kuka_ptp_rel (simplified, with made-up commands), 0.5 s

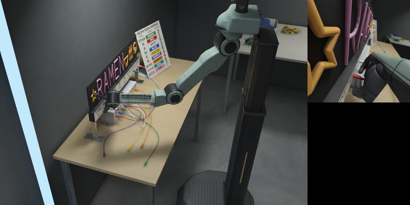R joints -18 38 60 -46 -96 122, 760 45 1009, 42 -12 -90, -20 -98 4, 9, tips 22 36 129, 23 77 131, 8 52 87, -14 48 77. Torso joints 774. Base. Camera 230 1709 2305, 11 -80 -59, -99 -14 0

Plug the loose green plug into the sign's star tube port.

PTP_REL {A1 -0.18, A2 -0.71, A3 3.71, A4 -0.30, A5 -2.20, A6 -2.06}
GRIP(8.8)
SET_ring({ring_x 0.0, ring_y -0.4, ring_z 1.0})
